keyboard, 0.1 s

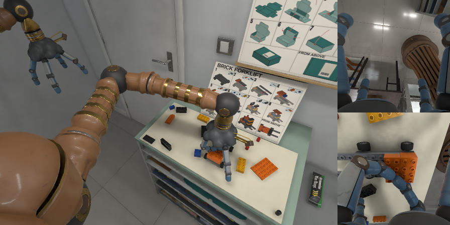R 156 682 412, 0 100 1, -99 0 -14, 0, tips 0 -10 157, 132 0 168, -1 10 157, -132 0 169. L -550 414 689, 0 100 0, 96 0 29, 195, tips 0 110 179, 110 0 179, 0 -110 179, -110 0 179. Base. Camera 748, -6 71 70, 100 9 0

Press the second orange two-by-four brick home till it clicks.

R> r5 w1 z7
